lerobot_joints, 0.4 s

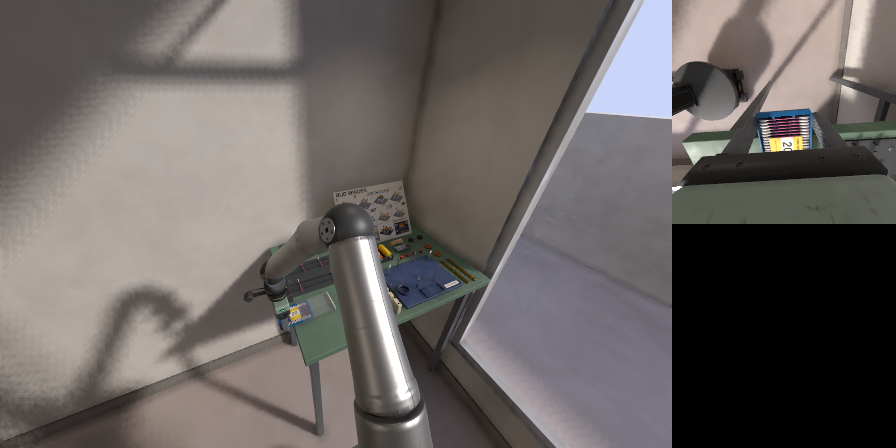R joints 14 43 30 104 -31 41 -57, 548 80 17, 1 0 -100, 100 1 1, 79. Torso joints 536. Base. Camera 14 113 719, 77 -35 -53, -41 -91 0
{"j1.pos": 13.5, "j2.pos": 43.1, "j3.pos": 29.8, "j4.pos": 104.4, "j5.pos": -31.4, "j6.pos": 40.6, "j7.pos": -56.9, "grip.pos": 71, "t1.pos": 535.6, "forward.pos": 0.0, "left.pos": 0.0, "turn_left.pos": 0.0}

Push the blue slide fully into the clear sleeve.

{"j1.pos": 17.6, "j2.pos": 42.7, "j3.pos": 29.7, "j4.pos": 105.3, "j5.pos": -31.4, "j6.pos": 40.1, "j7.pos": -60.6, "grip.pos": 70, "t1.pos": 535.7, "forward.pos": 0.0, "left.pos": 0.0, "turn_left.pos": 0.0}
